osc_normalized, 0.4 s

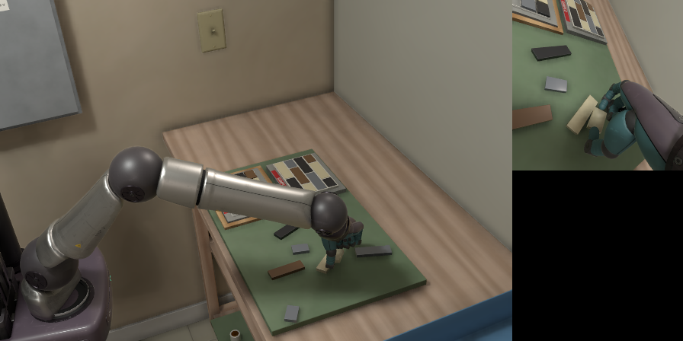R 658 -74 47, 1 -1 -100, 53 85 0, 20, tips 17 22 107, 17 70 108, 7 44 67, -10 40 59, -21 40 54. Base. Camera 344 -1052 969, 13 82 -56, 98 -20 -7

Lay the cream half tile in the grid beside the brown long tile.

[-0.313, 0.500, 0.047, 0.025, -0.022, 0.319, 0.90, 0.000, 0.000, 0.000, 0.000, 0.000, 0.000, 0.000, 0.007, -0.018, 0.001, 0.008, -0.014, -0.004, 0.008, -0.014, 0.000, 0.000, 0.000]
